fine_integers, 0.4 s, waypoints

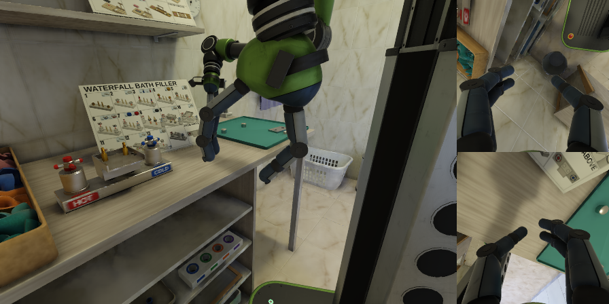R 412 -316 145, 5 -6 -100, 13 -99 6, 18, tips 0 -18 145, 12 18 146, -12 18 146. L 210 220 202, 38 0 -93, -93 0 -38, 60, tips 0 39 145, 12 -38 146, -12 -38 146. Base. Camera 164 476 314, 21 -91 -36, -98 -22 -2
41173,-31624,14469,30748,2020,773,1824,0,-1762,14474,1152,1769,14628,-1152,1775,14615,20962,22015,20189,-20089,20159,-3957,5964,0,3893,14519,1152,-3782,14649,-1151,-3782,14649,0,0,0

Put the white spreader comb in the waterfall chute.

28228,-45162,11944,27459,6707,1752,2063,0,-1959,14546,1151,1769,14728,-1152,1775,14715,20892,22040,20201,-20083,20154,-3952,6050,0,3928,14513,1151,-3862,14652,-1152,-3862,14652,-8,-3,0
